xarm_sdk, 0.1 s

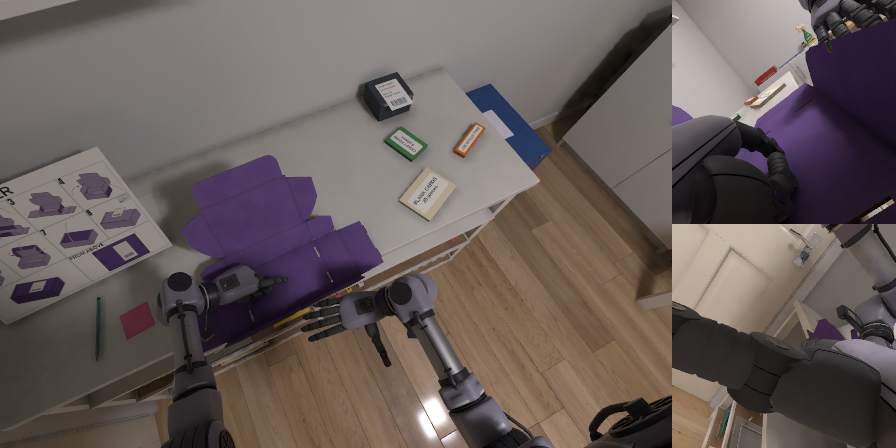R 305 -92 815, 6 30 -95, 19 93 30, 96, tips 121 0 40, 30 143 98, 5 153 102, -20 144 98, -43 118 91. L 482 60 806, 3 -37 -93, -7 93 -37, 0, tips 32 -77 95, 27 -111 121, 5 -40 64, -11 -37 58, -27 -36 54. Base. Camera 215 -26 1662, 38 -18 -91, -42 -91 0
right.set_servo_cartesian([305.1, -92.3, 815.0, 162.4, -0.2, 168.6])
right.set_gripper_position(850)
right.move_thumb(121.3, 0.4, 40.4)
right.move_index(30.2, 142.6, 98.2)
right.move_middle(5.0, 153.3, 102.4)
right.move_ring(-20.1, 144.4, 97.9)
right.move_little(-43.2, 117.5, 90.9)
left.set_servo_cartesian([481.7, 60.5, 805.7, -158.4, -0.1, -175.5])
left.set_gripper_position(0)
left.move_thumb(32.5, -77.4, 95.1)
left.move_index(26.6, -111.3, 121.1)
left.move_middle(5.0, -39.8, 63.6)
left.move_ring(-11.2, -37.2, 58.4)
left.move_little(-26.8, -36.1, 54.3)
base.move(0.0, 0.0, 0.0)

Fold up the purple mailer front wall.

right.set_servo_cartesian([328.6, -93.5, 822.1, 164.9, -0.2, 168.4])
right.move_thumb(121.3, 0.2, 40.4)
right.move_index(29.9, 143.4, 96.7)
right.move_middle(5.0, 152.4, 102.8)
right.move_ring(-20.2, 144.5, 97.8)
right.move_little(-43.7, 120.1, 87.1)
left.set_servo_cartesian([477.9, 62.8, 796.9, -160.0, -0.1, -175.6])
left.move_thumb(32.3, -74.2, 98.4)
left.move_index(24.7, -96.0, 125.6)
left.move_middle(5.0, -39.8, 63.5)
left.move_ring(-11.1, -37.2, 58.3)
left.move_little(-26.6, -36.3, 54.7)
base.move(0.2, 0.0, 0.0)
